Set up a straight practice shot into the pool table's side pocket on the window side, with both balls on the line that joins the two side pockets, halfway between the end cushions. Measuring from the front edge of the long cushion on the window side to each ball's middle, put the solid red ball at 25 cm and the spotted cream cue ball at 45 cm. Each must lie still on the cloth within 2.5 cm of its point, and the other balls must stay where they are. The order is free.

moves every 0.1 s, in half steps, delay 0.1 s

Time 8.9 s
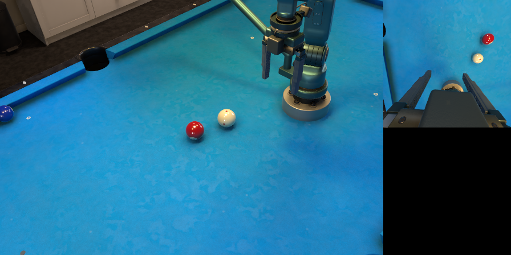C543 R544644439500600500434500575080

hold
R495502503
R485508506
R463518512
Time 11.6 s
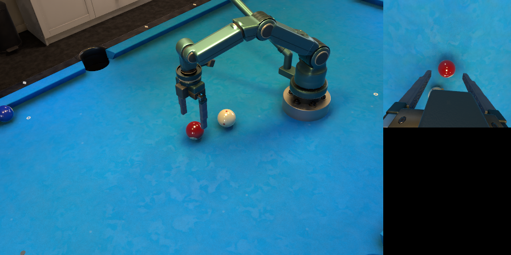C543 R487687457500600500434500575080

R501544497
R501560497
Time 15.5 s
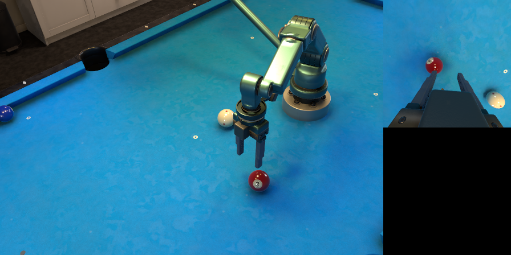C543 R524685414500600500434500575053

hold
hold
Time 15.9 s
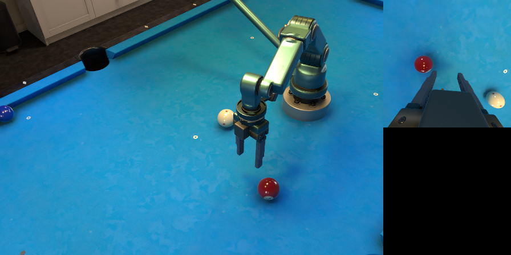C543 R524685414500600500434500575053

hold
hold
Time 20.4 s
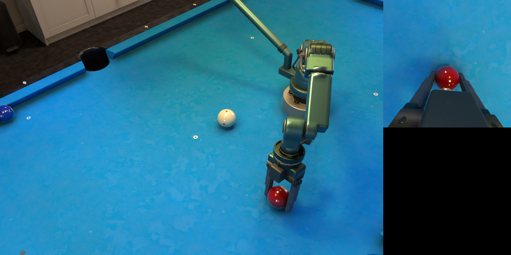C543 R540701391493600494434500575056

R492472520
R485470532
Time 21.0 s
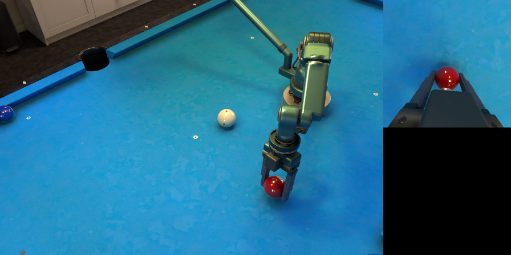C543 R537696397493600493434500575056

R498500505
hold
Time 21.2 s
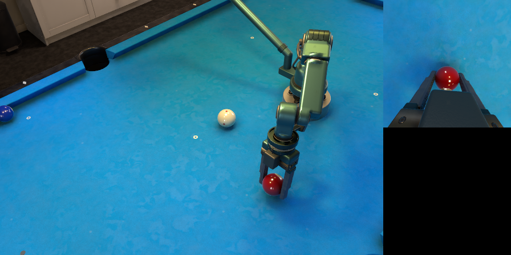C543 R537696398493600494434500575056

hold
R500498500
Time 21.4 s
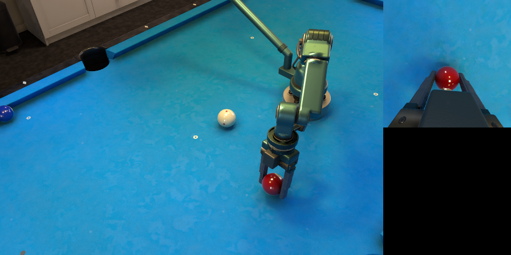C543 R537696398493600494434500575056

R500500500
R500506500
R500514500
R500522500
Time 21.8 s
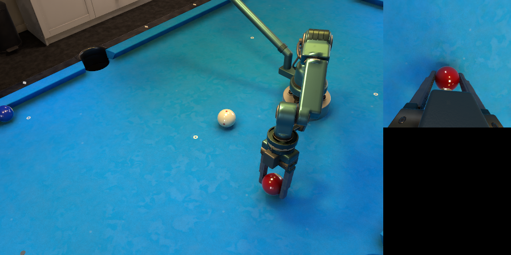C543 R537697398493600494434500575056

R500524500
R500522500
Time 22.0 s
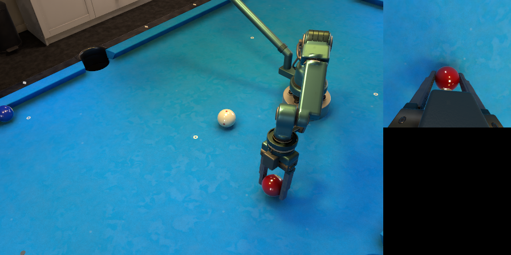C543 R537699398493600494434500575056

R500516500
hold
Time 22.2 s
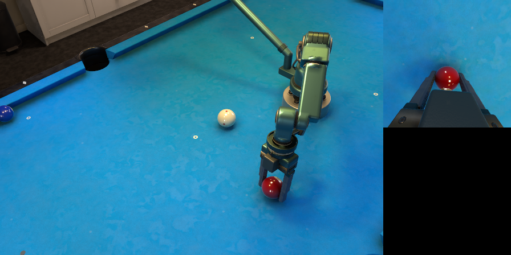C543 R537700398493600494434500575056

R500504500500500500524
hold
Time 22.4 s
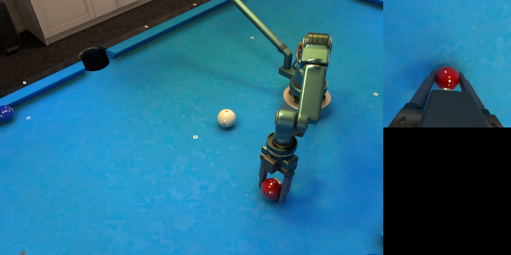C543 R537701398493600494434500575056

hold
hold
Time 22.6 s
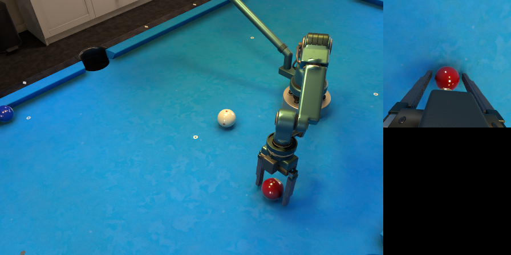C543 R537701398493600494434500575080

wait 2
R500488500
R500474500
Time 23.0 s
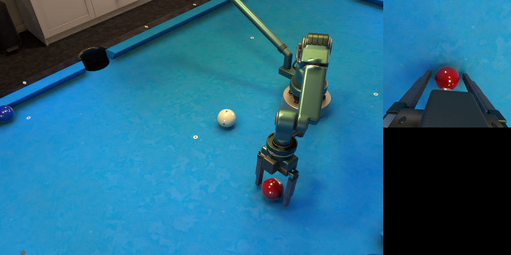C543 R537701398493600494434500575080

R499444503
R496420513
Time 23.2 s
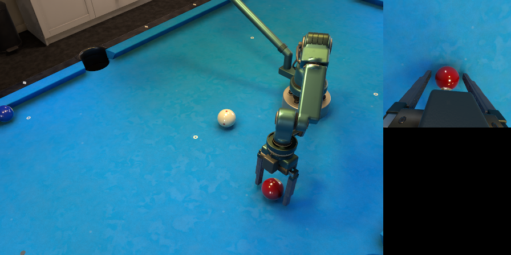C543 R537699398493600494434500575080

R484414544
R473422579
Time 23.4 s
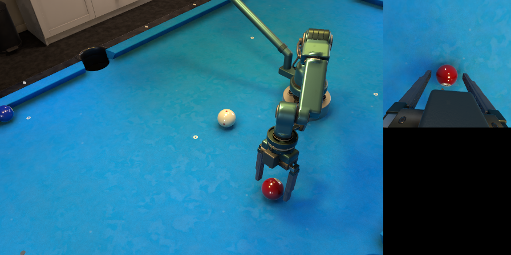C543 R537692399493600493434500575080

R464446609502500499500
R458464623
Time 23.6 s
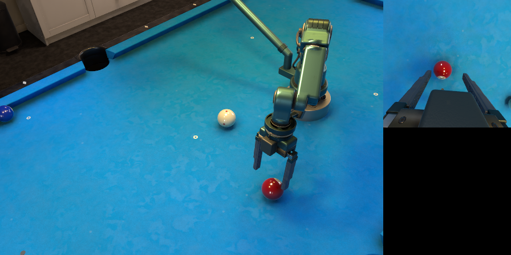C543 R535688403493599493434500575080

R455482631503500496500
R455492636
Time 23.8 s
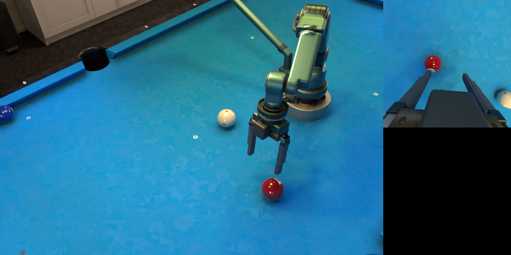C543 R532684412493600493434500575080

R456498637505500497500
R456500637505500497500
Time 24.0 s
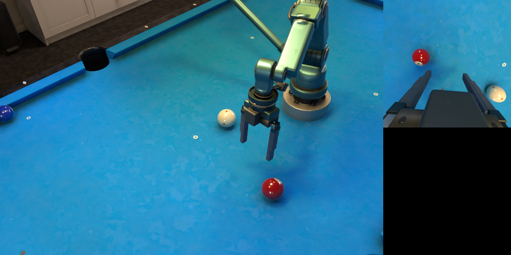C543 R527683426494600493434501575080

R454502638
R453502636505500497500
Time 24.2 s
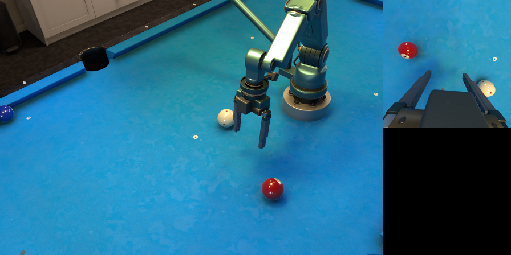C543 R523683436495600494434501575080

R454504634
R456508628
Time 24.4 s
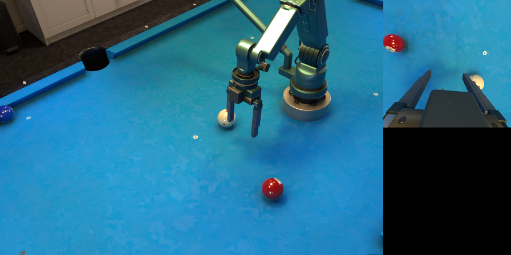C543 R519683447496600495434501575080

R462512614
R468514595
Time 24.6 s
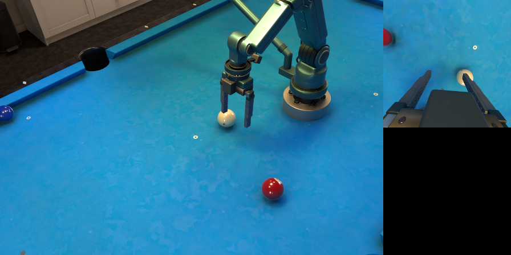C543 R516683457496600495434501575080

R477516568
R484518544
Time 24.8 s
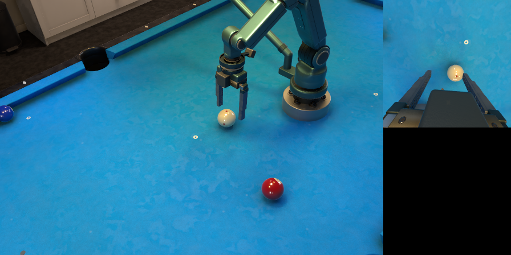C543 R513684464496600496434501575080

R492514524
hold
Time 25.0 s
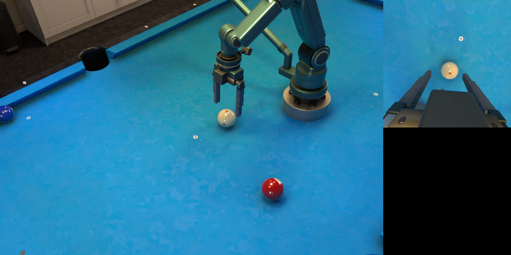C543 R512686468496600496434500575080

hold
hold
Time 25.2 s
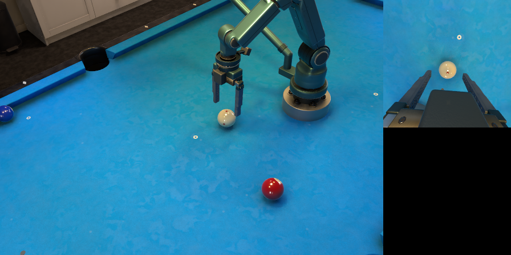C543 R512686469496600496434500575080

hold
R500510500
R499524498
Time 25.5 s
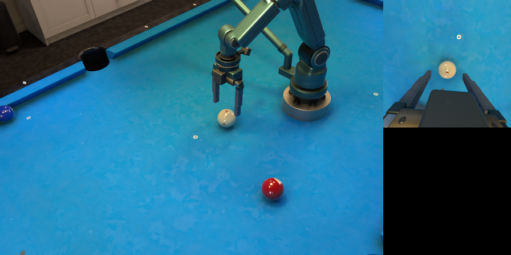C543 R512686469496600496434500575080

R497546499
R498562501
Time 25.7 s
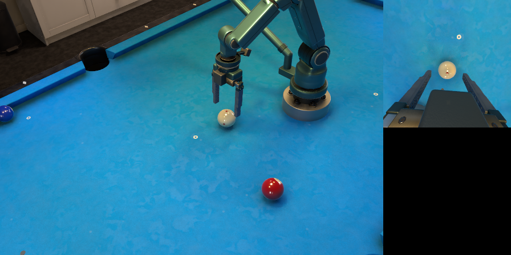C543 R512688469496600497434500575080

R498564501
R500560500
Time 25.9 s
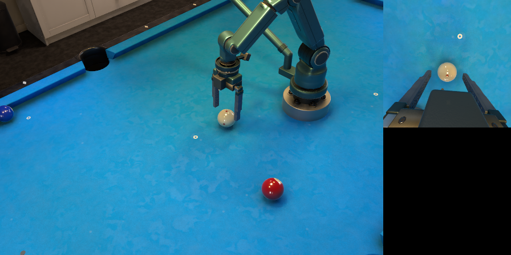C543 R512694469496600497434500575080

R500544500500500500500
R500530500
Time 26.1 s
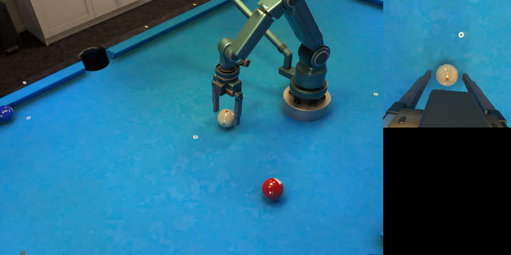C543 R512698469496600497434500575080

R500516500
hold
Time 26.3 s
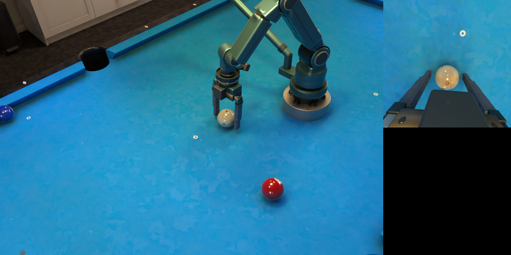C543 R512701469496600497434500575080

hold
R500500500500500500474
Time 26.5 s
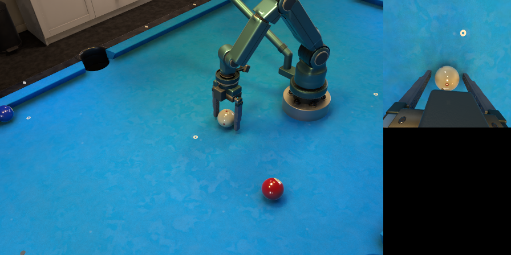C543 R512701469496600497434500575080

R500500500
hold
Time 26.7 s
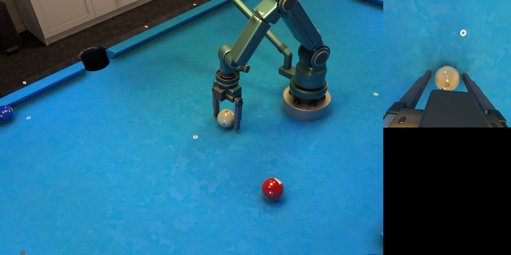C543 R512701469496600497434500575057

hold
hold
R500500500500500500496
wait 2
R500488500
R499474498
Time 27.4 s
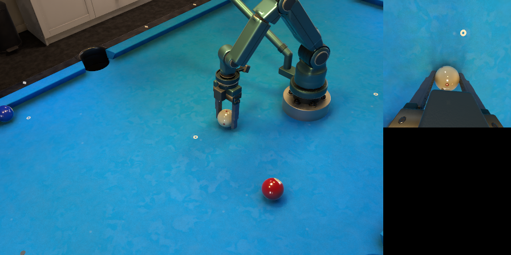C543 R512701469496600497434500575056

R497444490
R493424474
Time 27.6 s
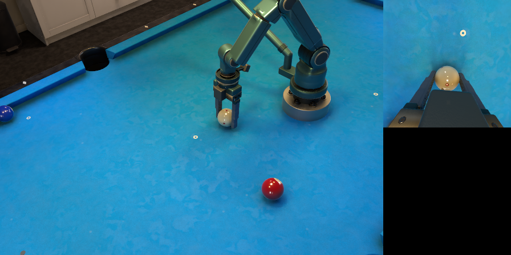C543 R512700469496600497434500575056

R486418442
R478430410
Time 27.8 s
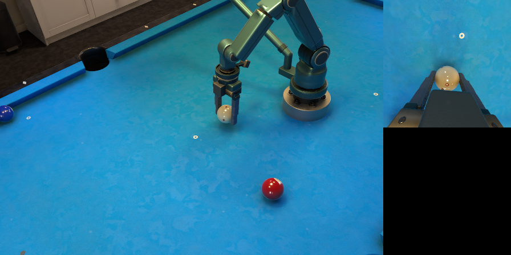C543 R511695467496600497434500575056

R473454386
R471478373
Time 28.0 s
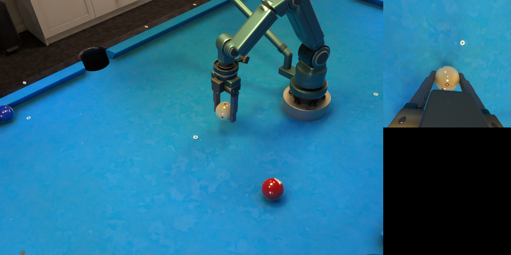C543 R509687459496600497434499575056

R473496377
R476508391
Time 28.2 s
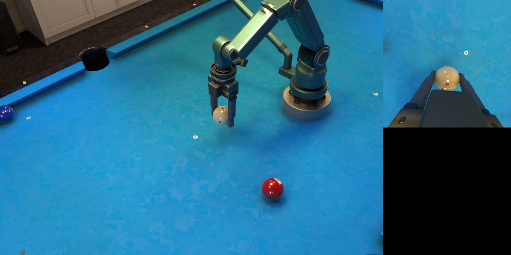C543 R507685449496600498434499575056

R481516420
R487518448
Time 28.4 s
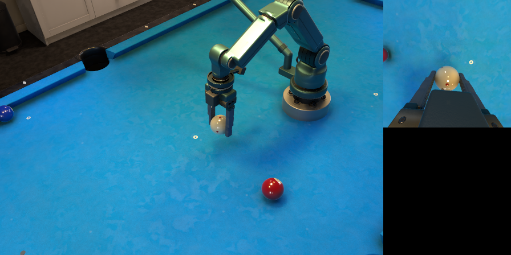C543 R505686441496600498434499575056

R493514474
R496508488
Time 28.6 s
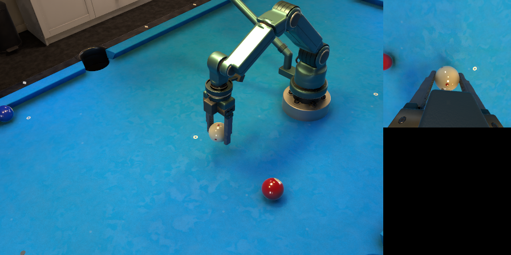C543 R504688437496600497434500575056

hold
hold
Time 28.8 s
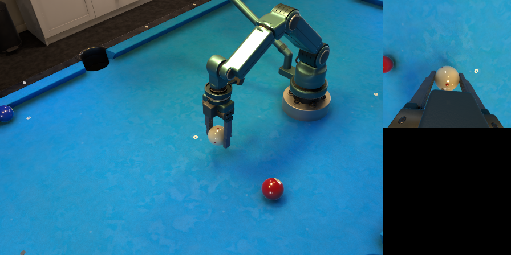C543 R504688436496600497434500575056

hold
R500512500
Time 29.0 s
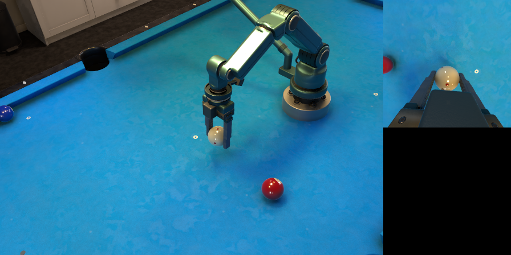C543 R504688436496600497434500575056

R500528500
R500548500
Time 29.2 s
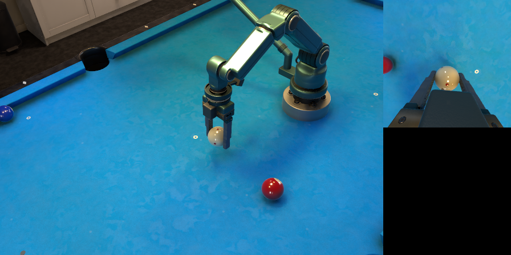C543 R504690436496600497434500575056

R500558500
R500558500
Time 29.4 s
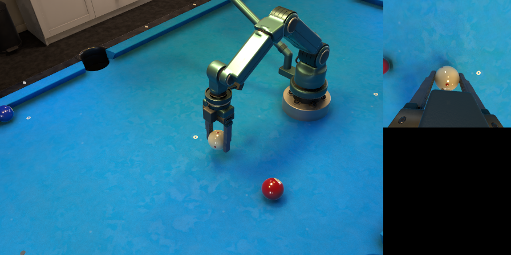C543 R504693436496600497434500575056

R500548500
R500532500
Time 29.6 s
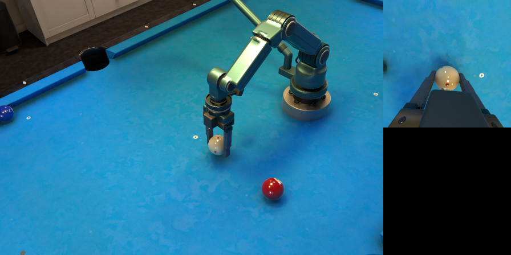C543 R504699436496600497434500575056

R500520500500500500523
R500510500
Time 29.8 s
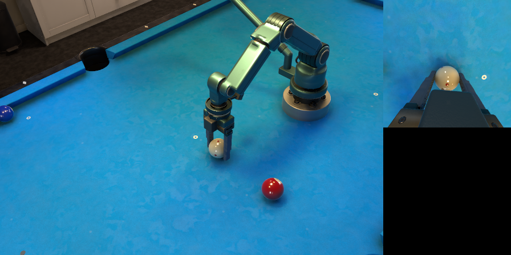C543 R504701436496600497434500575056

hold
hold
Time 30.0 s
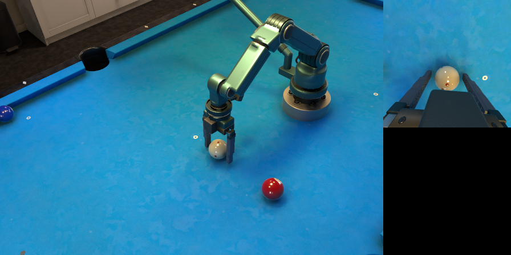C543 R504701436496600497434500575079

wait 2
R500490500
R500476500
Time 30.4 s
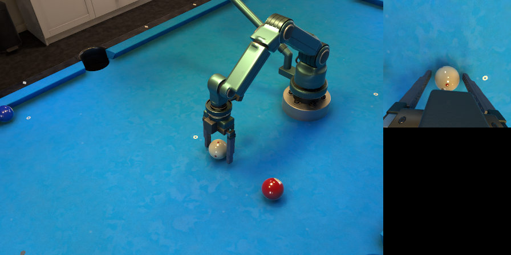C543 R504701436496600497434500575079

R500448500
R501424502
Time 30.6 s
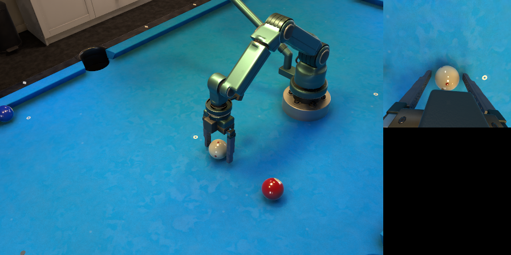C543 R504700436496600497434500575079

R506398504
R514384509
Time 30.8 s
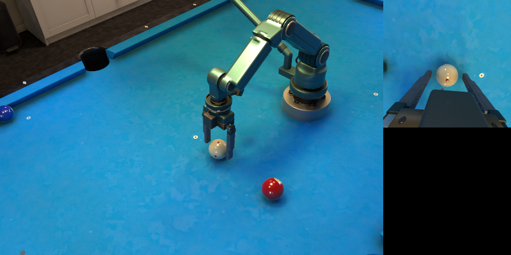C543 R504693436496600497434500575079

R521386514
R525396519
